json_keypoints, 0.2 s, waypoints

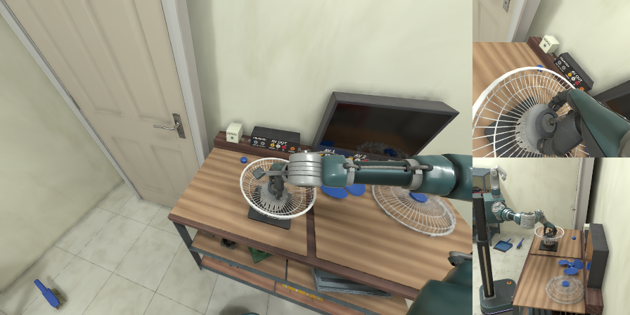R 463 -204 135, 0 -1 -100, 99 -11 0, 65, tips 15 7 125, 24 87 126, 7 86 125, -10 41 65, -22 39 58. Base. Camera 135 -16 593, 74 -10 -67, -14 -99 0
{"arm": {"points": [463.6, -202.4, 255.0, 421.1, -199.0, 135.1, 505.4, -208.7, 134.9], "thumb": [15.3, 6.7, 124.6], "index": [23.7, 87.0, 125.5], "middle": [6.7, 86.3, 125.4], "ring": [-10.2, 40.6, 64.8], "little": [-21.7, 39.3, 57.7]}, "base": [0.0, 0.0, 0.000]}

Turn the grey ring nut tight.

{"arm": {"points": [463.2, -203.7, 255.5, 422.1, -215.4, 135.6, 504.3, -192.7, 135.5], "thumb": [15.4, 6.9, 124.6], "index": [23.9, 87.2, 125.7], "middle": [6.7, 86.4, 125.4], "ring": [-10.2, 40.5, 66.1], "little": [-20.7, 39.3, 59.4]}, "base": [0.1, 0.0, 0.000]}
